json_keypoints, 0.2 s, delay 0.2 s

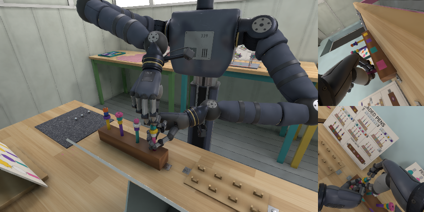R 522 -8 152, 6 3 -100, 98 21 6, 21, tips 15 29 124, 23 65 125, 7 65 125, -10 40 66, -22 39 59. L 533 -4 65, 96 -11 -26, 12 99 0, 0, tips 14 -40 123, 24 -54 126, 5 -50 124, -10 -43 56, -22 -42 51. Base. Camera 885 204 407, -79 -41 -46, -45 89 -3
{"right": {"points": [514.7, -11.4, 272.0, 501.7, -12.3, 151.0, 541.5, -3.7, 153.5], "thumb": [14.6, 29.0, 124.2], "index": [23.5, 64.6, 125.1], "middle": [6.7, 65.0, 125.4], "ring": [-9.8, 40.3, 65.9], "little": [-21.6, 39.3, 59.5]}, "left": {"points": [417.4, 9.7, 95.9, 533.7, 6.1, 64.8, 531.4, -13.8, 64.9], "thumb": [14.2, -40.4, 123.3], "index": [24.0, -54.2, 125.9], "middle": [5.4, -50.0, 124.3], "ring": [-9.9, -43.0, 56.1], "little": [-21.8, -41.8, 50.8]}, "base": [0.0, 0.0, 0.000]}

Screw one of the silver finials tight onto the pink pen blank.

{"right": {"points": [514.5, -14.3, 273.2, 508.7, -25.3, 152.1, 534.0, 6.4, 154.9], "thumb": [14.6, 29.1, 124.2], "index": [23.4, 64.6, 125.1], "middle": [6.7, 65.0, 125.3], "ring": [-9.8, 40.3, 66.0], "little": [-21.4, 39.3, 59.5]}, "left": {"points": [410.0, 9.7, 96.8, 526.3, 5.6, 65.6, 523.8, -14.3, 65.7], "thumb": [18.2, -73.4, 105.3], "index": [16.4, -25.4, 109.1], "middle": [5.7, -42.8, 119.2], "ring": [-10.1, -42.9, 56.0], "little": [-21.4, -41.8, 50.7]}}
